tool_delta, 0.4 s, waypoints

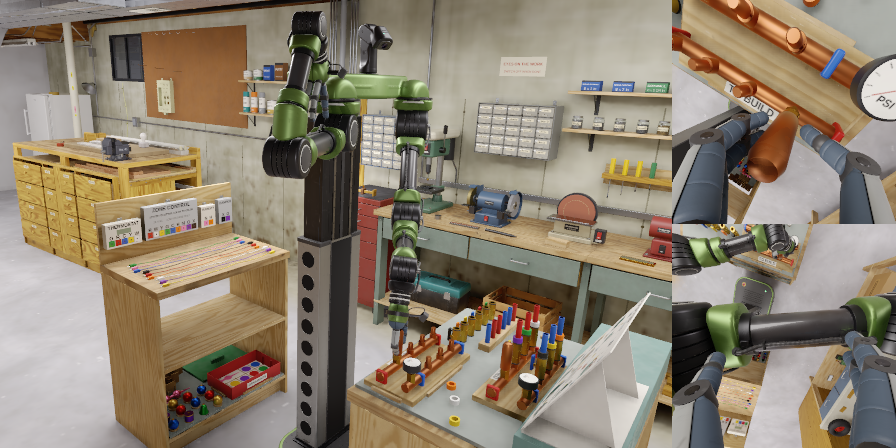R -49 90 1455, 0 100 0, -30 0 -96, 126, tips 0 -75 146, 12 74 147, -12 74 147. L 205 748 1373, 7 97 23, -28 24 -93, 34, tips 0 26 145, 12 -25 147, -12 -25 147. Base. Camera 1733, 1 27 96, 100 -3 0

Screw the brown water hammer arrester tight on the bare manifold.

R500500500 L500500501500500502475t500491501i500510500m500510500 B500500500
